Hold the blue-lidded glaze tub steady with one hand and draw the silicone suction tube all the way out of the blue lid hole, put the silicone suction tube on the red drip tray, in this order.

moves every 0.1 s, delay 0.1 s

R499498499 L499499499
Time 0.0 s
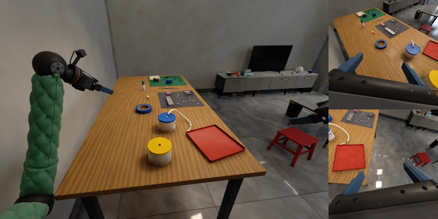C529 R619563356499564577589465530110e684611246 L432556407539556573578522441110e382639324

R499497499 L499497499
R499493499e501493500 L499494499e501496500
R499488498e500488500 L499489498e501491499
R499482498e500483500 L499483498e501485499
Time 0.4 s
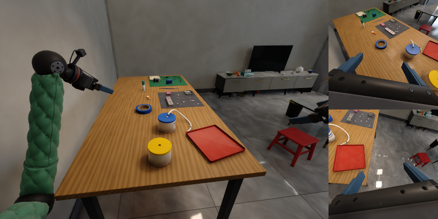C529 R619563356499564576589466530110e684610245 L432556407539557573578522441110e382639324

R499478498e500479500 L499479498e502481500
R499474499e502474501 L499475499e502478501
R499470499e503469502 L499471499e502474504
R499471499e503470502 L499471499e501474504
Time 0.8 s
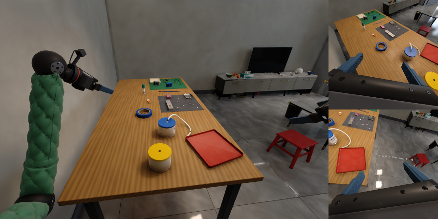C529 R619562356499564576589466530110e684609246 L432555407539557573578522441110e382638325

R499475499e502474501 L499474499e501477502
R499479499e500478500 L499479499e501481499
R499478499e500477500 L499478499e502480499
R499477498e500477500 L499477499e502480499
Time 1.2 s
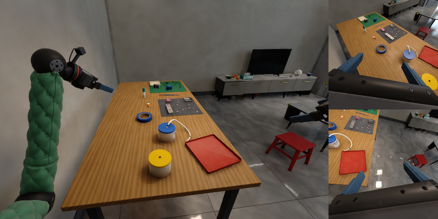C529 R619562356499564576589466530110e685609246 L432555407539557573578522441110e382638325

R499475498e501475500 L499476498e501478500
R499475499e501475500 L499476498e501478500
R499475499e501474500 L499475499e501478500
R499475499e501475500 L499475499e502478500
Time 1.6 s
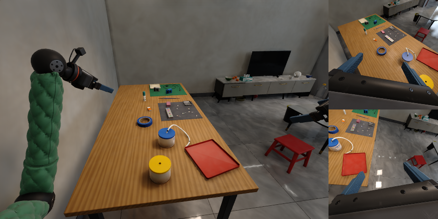C529 R619562356499564576589466530110e685609246 L432555407539557573578522441110e382638325

R499476498e501475500 L499476499e501478500
R499476498e501475500 L499476499e501479500
R499476498e501476500 L499477499e501479500
R499476499e501475501 L499477498e502479500
